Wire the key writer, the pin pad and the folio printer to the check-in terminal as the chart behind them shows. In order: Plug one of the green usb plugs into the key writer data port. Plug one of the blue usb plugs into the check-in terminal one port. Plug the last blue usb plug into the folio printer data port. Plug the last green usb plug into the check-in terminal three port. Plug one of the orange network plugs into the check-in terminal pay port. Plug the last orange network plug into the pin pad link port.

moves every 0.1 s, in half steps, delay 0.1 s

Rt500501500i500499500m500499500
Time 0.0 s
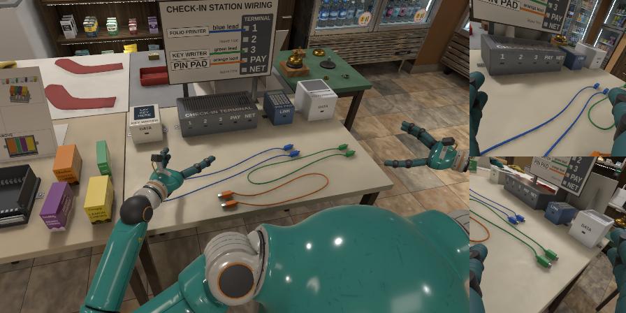C542 R630646428421514560551462577126t500425646i512574647m488574647e684682333 L467645408538511592591480465126t500575645i512426647m488426647e436669286

Rt500498498i500496500m500496500
Rt500504501i500482505m500482505
Rt500506502i500480505m500480505
Rt500508503i500480504m500480504
Rt500506501i500480502m500480502
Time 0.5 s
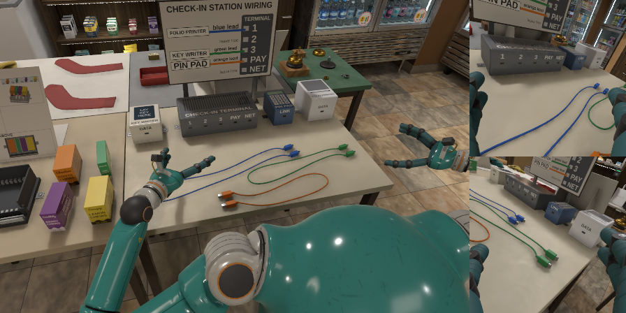C542 R630646428421514560551462577111t500429647i512557651m488557651e684682333 L467645408538511592591480465126t500575645i512426647m488426647e436669286

Rt500505501i500480501m500480501
Rt500505501i500480500m500480500
Rt500506500i500480498m500480498
Rt500506500i500481497m500481497
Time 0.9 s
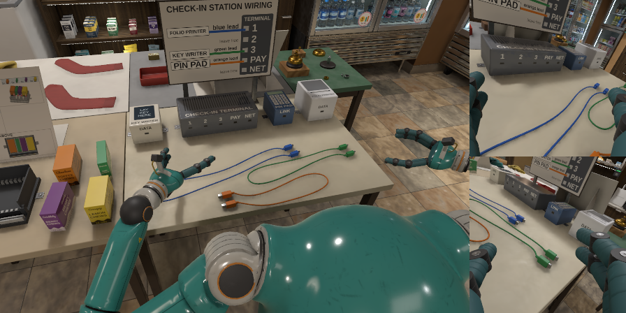C542 R630646428421514560551462577081t500436648i512533652m488533652e684682333 L467645408538511592591480465126t500575645i512426647m488426647e436669286

Rt500507500i500481496m500481496
Rt500510500i500481495m500481495
Rt500510499i500483494m500484494
Rt500510498i500488494m500489494
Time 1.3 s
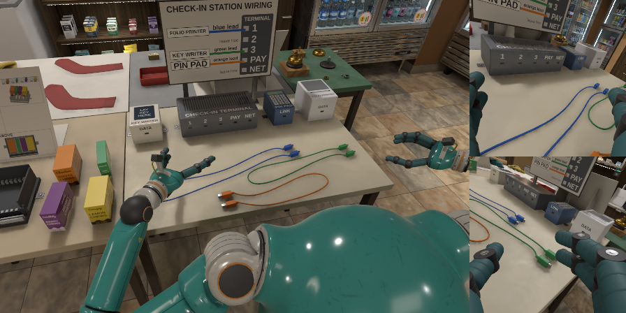C542 R630646428421514560551462577047t500446648i512510647m488510647e684682333 L467645408538511592591480465126t500575645i512426647m488426647e436669286

R502498499t500510498i500492495m500493496
R504490499i500494495m500496497e514482491
R507478496502500499500t500504499i500496496e532454481
R508468493e544430475
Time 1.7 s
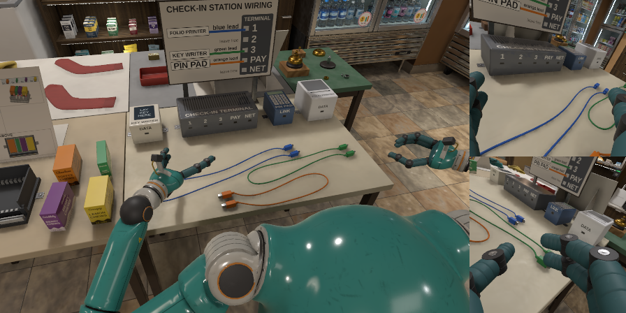C542 R630645428421514560552462577028t500456646i512500641m488502642e686680332 L467645408538511592591480465126t500575645i512426647m488426647e436669286

R505460496e549414476
R498458501e545406483
R493466504498500501500e535416491
R491476505e523438494
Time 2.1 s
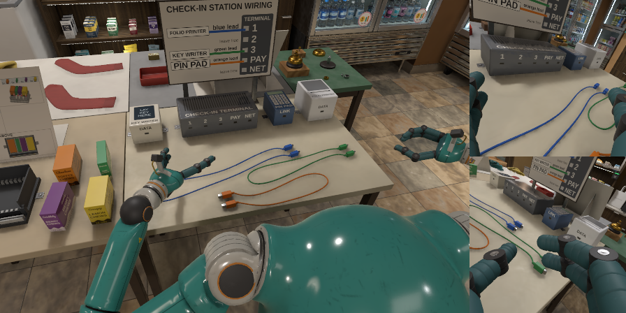C542 R631636428421514560551461577024t500458645i512498639m488501641e697658327 L467645408538510592591480465126t500575645i512426647m488426647e436669286

R495486504e512462498
hold
hold
hold
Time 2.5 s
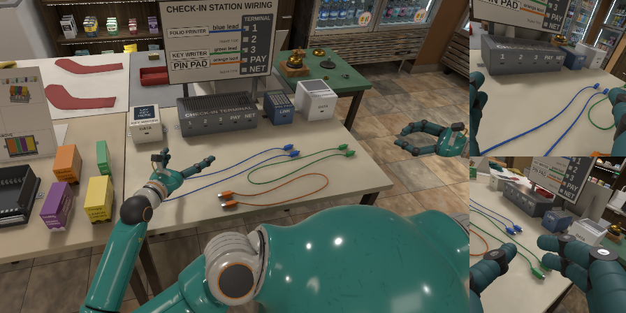C542 R630634428421514560551462577024t500458645i512498639m488501641e699653327 L467645408538510592591480465126t500575645i512426647m488426647e436669286

B501501504
B504503514
R498500501 B508506528
B512509541
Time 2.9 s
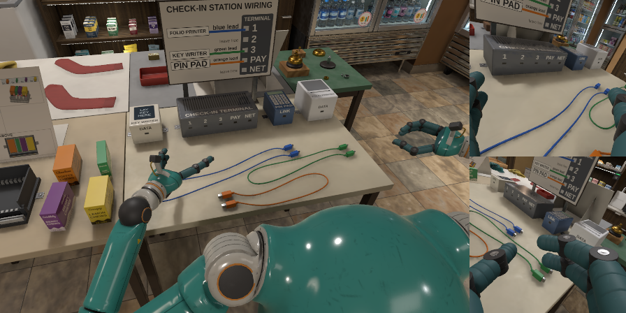C542 R626634431419514558549462578024t500458645i512498639m488501641e696653334 L464645406535510593592480468126t500575645i512426647m488426647e436669282

B514512552
B517514561
B519516569
B520517573
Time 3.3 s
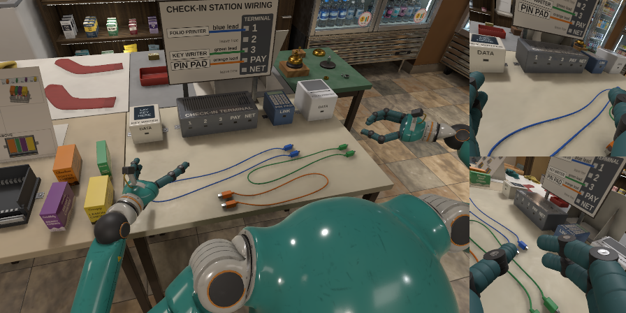C542 R599634445411514544536462585024t500458645i512498639m488501641e683653364 L443645395519510598596480483126t500575645i512426647m488426647e436669266

B520518575
B520518575
B519517573
B518516568
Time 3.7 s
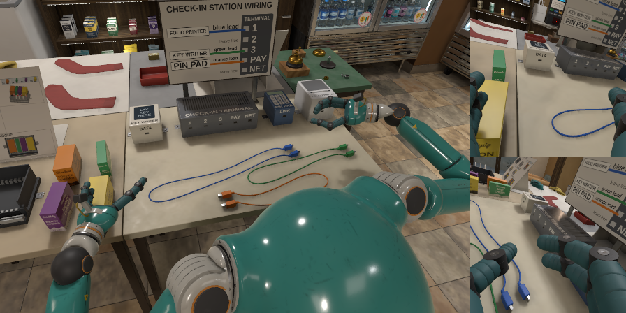C542 R558634458404514522516462591024t500458645i512498639m488501641e659653397 L418645373497511599598480505126t500575645i512426647m488426647e440669246

B516514560
B514511550
B511509540
B507506528
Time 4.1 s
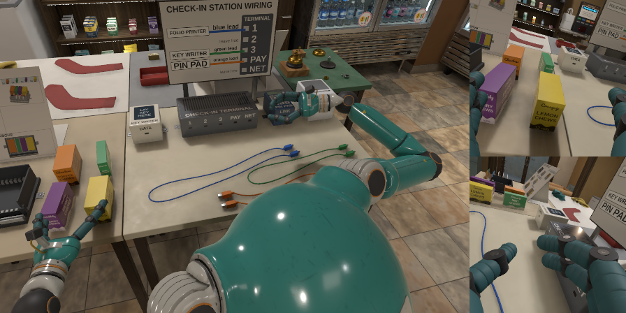C542 R526634461401514506500462592024t500458645i512498639m488501641e638653416 L403646353480511597595479522126t500575645i512426647m488426647e445669233

B503503514
hold
hold
hold
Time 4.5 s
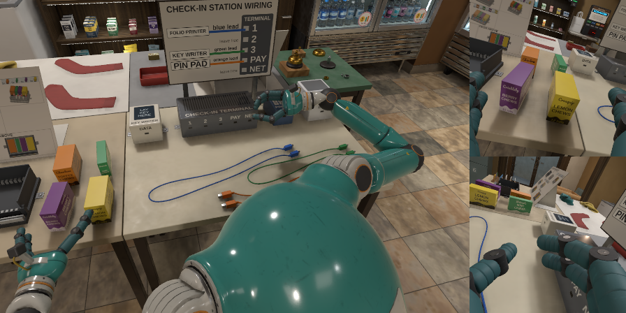C542 R519634460401514502496462592024t500458645i512498639m488501641e635653419 L400645348476510597595480525126t500575645i512426647m488426647e447669231

hold
hold
hold
R501496497
R503472491
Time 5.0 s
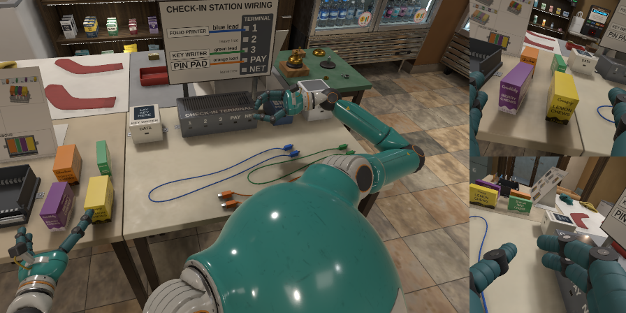C542 R520634460401514502496462592024t500458645i512498639m488501641e635653419 L400645349476511597595480525126t500575645i512426647m488426647e447669231

R505446482
R505434477
R504436480
R503460489
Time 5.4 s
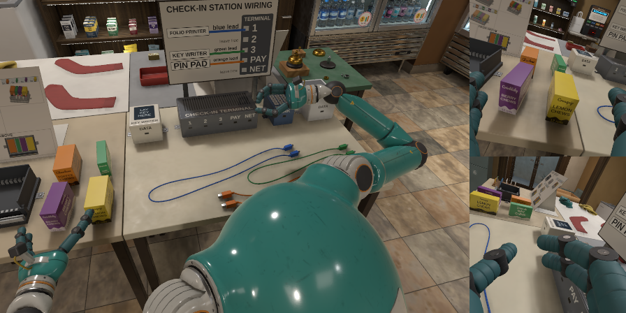C542 R521622456401514502496462592024t500458645i512498639m488501641e636647420 L400645349476510597595480525126t500575645i512426647m488426647e447669231

R501486496
hold
R500500500
hold
R500502500
R496504499499498498500
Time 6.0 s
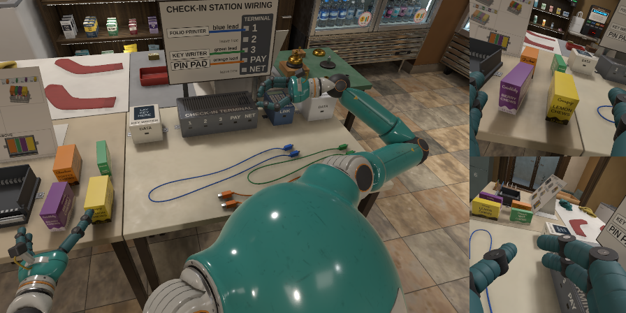C542 R521619455401514502496462592024t500458645i512498639m488501641e635647421 L400645349476510597595480525126t500575645i512426647m488426647e447669231

R491508497501496496500
R485514494501494496500
R483518493500492494500
R479522492499490492500e484502522
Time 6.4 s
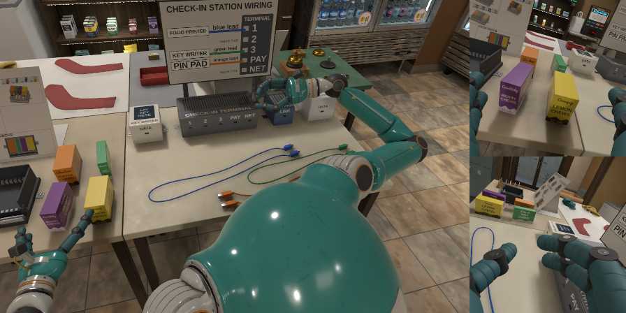C542 R519620455401516499493462592024t500458645i512498639m488501641e635646422 L400645349476511597595480525126t500575645i512426647m488426647e447669231

R474528490501488489500e478504528
R470532487501488489500e476500529
R469536483502486487500e478496528
R469538481503484484500e474492531
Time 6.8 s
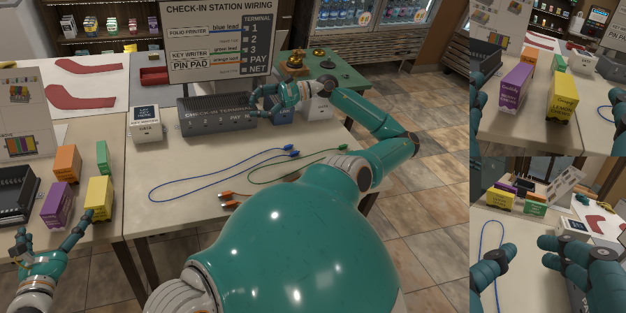C542 R513626452403523491483463591024t500458645i512498639m488501641e631646427 L400646349476511597594479526126t500575645i512426647m488426647e447669231

R467542481505482482500e471490535
R469546481506482479500e468488536
R471550482507482477500e466486536
R475552481506482475500e464478537
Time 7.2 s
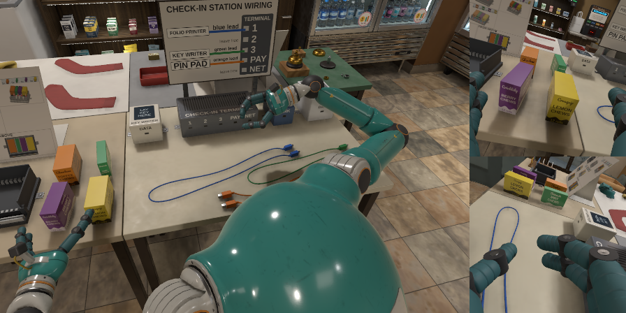C542 R506637447410539479464464586024t500458645i512498639m488501641e623644437 L400645349476511597595480526126t500575645i512426647m488426647e447669231

R478552484508482472500e467472534
R484554489512482471500e464468533
R492556494513482468500e466462530
R502558499514484466500e469466527
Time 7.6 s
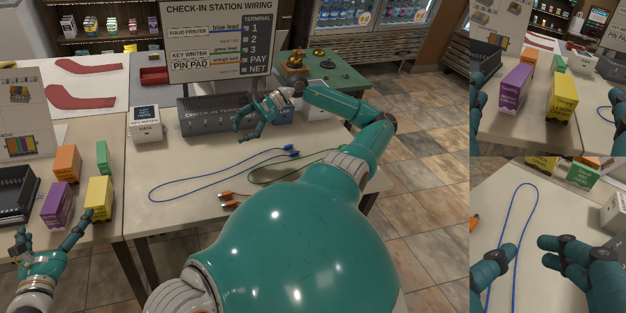C542 R502650444424558471446468577024t500458645i512498639m488501641e615637444 L400646349476511597595480526126t500575645i512426647m488426647e447669231

R508550506516486465500e468456523
R517550513518488465500e475452519
R526546523518490465500e479450513
R537546530517494463500e478454509
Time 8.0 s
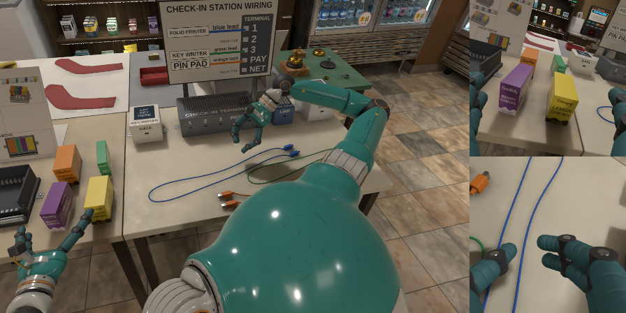C542 R505662446445579473431475568024t500458645i512498639m488501641e609628448 L400646349476511597594479526126t500575645i512426647m488426647e447669231

R545530540519496462500e485448505
R555528545517498463500e489448499
R565520550517502463500e496446493
R574514552517504463500e499452490
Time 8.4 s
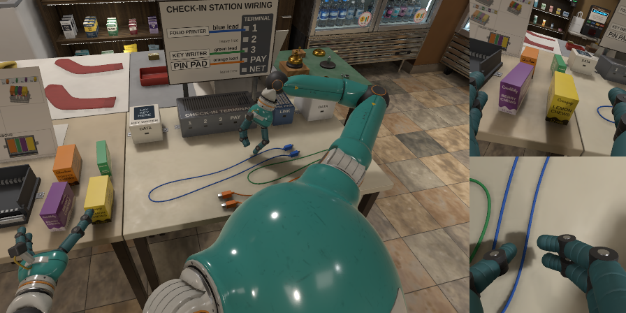C542 R515668454466592481425486564024t500458645i512498639m488501641e607619448 L400645349476510597595480525126t500575645i512426647m488426647e446669231

R581504554515508463500e504456486
R584498552514510464500e508462485
R589494549512512467500
R594490543511514469500
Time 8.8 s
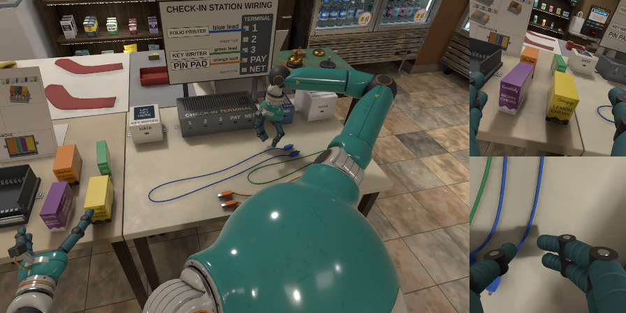C542 R533669466492599493426499567024t500458645i512498639m488501641e608609445 L400645349476510597595480525126t500575645i512426647m488426647e447669231

R598488537507516470500e519474475
R598486531506516473500e521480474
R595484526505518475500e525484473
R594486516501518477500e524488475
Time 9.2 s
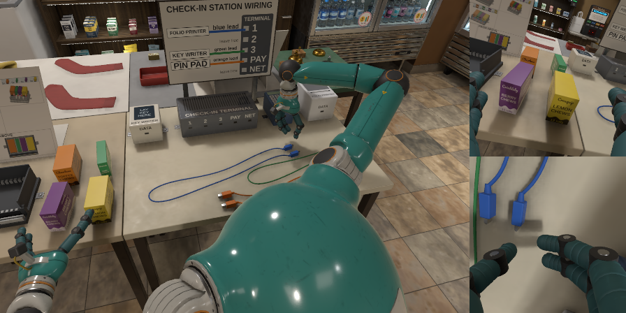C542 R557666474514599498437511577024t500458645i512498639m488501641e613602438 L400645348476510597594479525126t500575645i512426647m488426647e446669231

R591490508500518479500e525494475
R585492504498518482500e525498475
R580494499497516484500e524500475
R574496495496516487500e522502476
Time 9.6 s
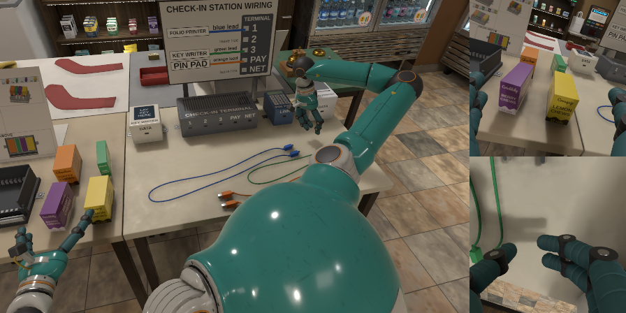C542 R575664476526596495449519584024t500458645i512498639m488501641e618601434 L400645349476510597595480525126t500575645i512426647m488426647e447669231

R566498491494514489500e520506479
R557500488492514490500e519508481
R551502488493512492500e516508484
R544504488496510493500e516508484
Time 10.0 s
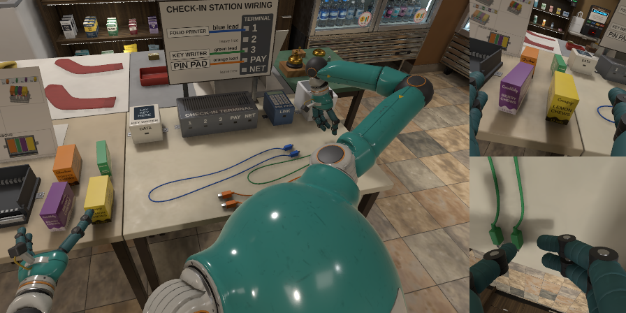C542 R591664473533593486462527588024t500458645i512498639m488501641e623603428 L400645348476510597594479525126t500575645i512426647m488426647e446669231

R536504488496508493500e511508490
R528504489494506496500e510506491
R523502493497506497500e506506494
R515502495497504499500
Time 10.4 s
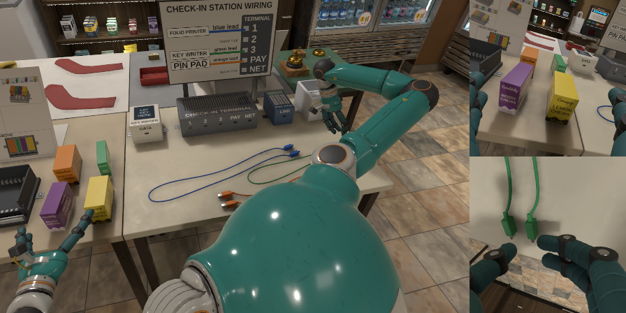C542 R598665470536591480468532589024t500458645i512498639m488501641e626604426 L400646349476511597595480525126t500575645i512426647m488426647e447669231

R509502495497502499500
hold
R500500500
hold
